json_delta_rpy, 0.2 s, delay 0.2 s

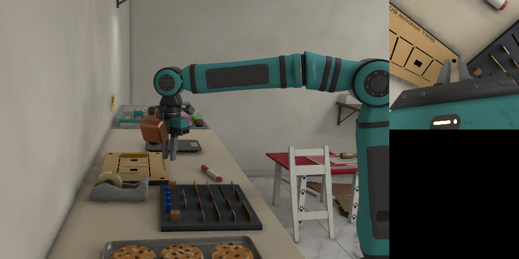R 563 -380 82, 0 0 -100, -57 82 0, 18. Base. Camera 999 682 404, -43 -88 -20, -90 43 3

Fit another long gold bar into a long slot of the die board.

{"arm": {"position": {"x": -6.3, "y": 35.6, "z": -0.3}, "rotation": {"roll": 0.2, "pitch": 0.3, "yaw": 8.1}}}
